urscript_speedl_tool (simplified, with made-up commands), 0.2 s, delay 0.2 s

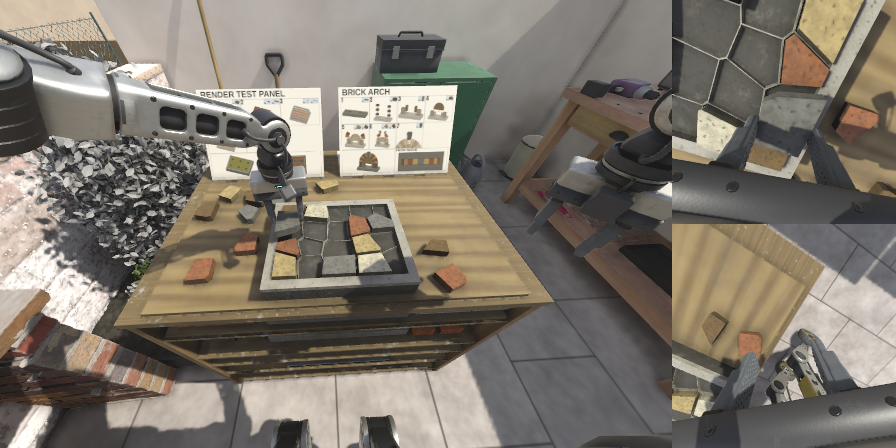R 372 289 239, 0 100 0, 73 -1 -69, 58. L -119 385 386, 0 100 0, -98 0 -19, 54. Base. Head -2 47. Camera 497, 0 73 68, 100 0 0

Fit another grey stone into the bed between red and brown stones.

right: speedl(in_tool([0.000, 0.000, 0.000, 0.00, 0.00, 0.00]), a=5)
right: rq_move(120)
left: speedl(in_tool([-0.003, -0.001, 0.047, 0.00, 0.00, 0.03]), a=5)
left: rq_move(153)
set_base([0.000, 0.000, 0.00])
set_head([0.00, 0.00])
